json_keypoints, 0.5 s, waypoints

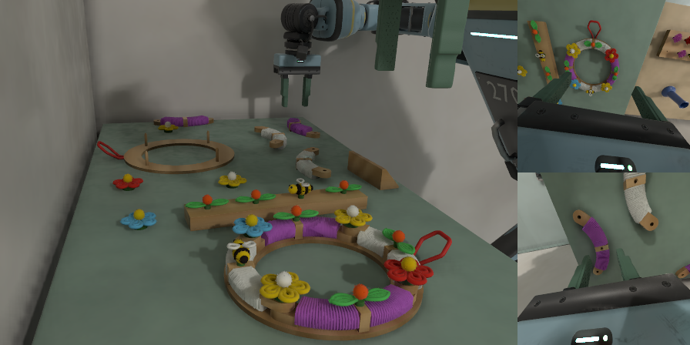R 411 -461 79, 1 0 -100, 99 14 1, 45. L 462 276 255, 0 0 -100, 0 100 0, 110. Base. Camera 672 714 305, -13 -93 -33, -99 14 2
{"right": {"points": [409.6, -460.9, 198.8, 378.2, -465.6, 78.5, 442.9, -456.6, 79.0]}, "left": {"points": [461.6, 276.5, 375.5, 461.5, 341.4, 255.4, 461.7, 211.4, 255.5]}, "base": [0.0, 0.0, 0.000]}

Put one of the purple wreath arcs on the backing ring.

{"right": {"points": [406.0, -465.4, 140.4, 374.1, -469.3, 20.2, 438.9, -460.5, 20.5]}, "left": {"points": [461.6, 276.6, 375.4, 461.5, 341.5, 255.4, 461.6, 211.5, 255.5]}, "base": [-0.1, -0.2, 0.000]}
